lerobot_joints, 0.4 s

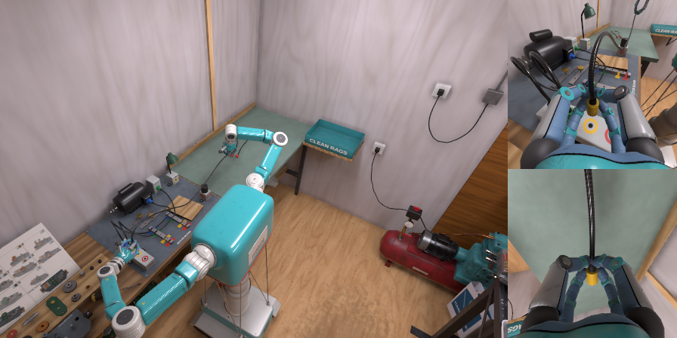R joints 96 111 -69 123 101 -96 85, 352 -467 1087, 23 -20 -95, 60 -74 30, 15, tips 0 -11 123, 9 0 122, 0 17 123, -18 0 124. L joints 15 96 -24 115 -4 42 -139, 411 292 1009, 32 -92 -23, -59 -38 71, 13, tips 0 10 121, 9 0 121, 0 -17 124, -18 0 124. Torso joints 383. Base. Camera -467 760 2226, 35 -67 -65, -87 -49 4
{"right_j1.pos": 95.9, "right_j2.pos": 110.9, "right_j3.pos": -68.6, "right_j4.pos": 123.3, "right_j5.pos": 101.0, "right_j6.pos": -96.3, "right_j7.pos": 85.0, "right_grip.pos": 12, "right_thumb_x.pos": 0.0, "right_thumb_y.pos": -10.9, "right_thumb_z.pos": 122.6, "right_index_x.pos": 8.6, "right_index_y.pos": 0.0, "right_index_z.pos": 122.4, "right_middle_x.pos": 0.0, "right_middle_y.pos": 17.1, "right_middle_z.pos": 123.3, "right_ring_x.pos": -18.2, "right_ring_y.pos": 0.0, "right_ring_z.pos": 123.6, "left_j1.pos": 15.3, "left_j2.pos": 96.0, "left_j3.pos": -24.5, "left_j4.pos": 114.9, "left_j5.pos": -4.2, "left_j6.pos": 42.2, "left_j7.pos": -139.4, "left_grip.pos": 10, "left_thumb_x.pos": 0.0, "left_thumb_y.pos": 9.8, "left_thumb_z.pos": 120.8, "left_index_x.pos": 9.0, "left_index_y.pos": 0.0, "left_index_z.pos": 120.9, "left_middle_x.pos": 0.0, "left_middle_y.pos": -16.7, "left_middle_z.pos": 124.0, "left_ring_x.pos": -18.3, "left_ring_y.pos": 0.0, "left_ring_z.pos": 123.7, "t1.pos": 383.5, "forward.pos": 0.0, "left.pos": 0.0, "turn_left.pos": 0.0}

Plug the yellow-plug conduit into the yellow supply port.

{"right_j1.pos": 95.9, "right_j2.pos": 110.9, "right_j3.pos": -68.6, "right_j4.pos": 123.3, "right_j5.pos": 101.0, "right_j6.pos": -96.4, "right_j7.pos": 85.0, "right_grip.pos": 0, "right_thumb_x.pos": 0.0, "right_thumb_y.pos": 13.4, "right_thumb_z.pos": 106.1, "right_index_x.pos": -20.4, "right_index_y.pos": 0.0, "right_index_z.pos": 97.2, "right_middle_x.pos": 0.0, "right_middle_y.pos": -18.7, "right_middle_z.pos": 97.5, "right_ring_x.pos": 18.6, "right_ring_y.pos": 0.0, "right_ring_z.pos": 97.9, "left_j1.pos": 15.5, "left_j2.pos": 92.5, "left_j3.pos": -26.5, "left_j4.pos": 113.7, "left_j5.pos": -6.9, "left_j6.pos": 42.0, "left_j7.pos": -140.1, "left_grip.pos": 0, "left_thumb_x.pos": 0.0, "left_thumb_y.pos": -9.4, "left_thumb_z.pos": 107.9, "left_index_x.pos": -18.7, "left_index_y.pos": 0.0, "left_index_z.pos": 99.2, "left_middle_x.pos": 0.0, "left_middle_y.pos": 19.5, "left_middle_z.pos": 97.3, "left_ring_x.pos": 18.7, "left_ring_y.pos": 0.0, "left_ring_z.pos": 97.8, "t1.pos": 383.5, "forward.pos": 0.0, "left.pos": 0.0, "turn_left.pos": 0.0}
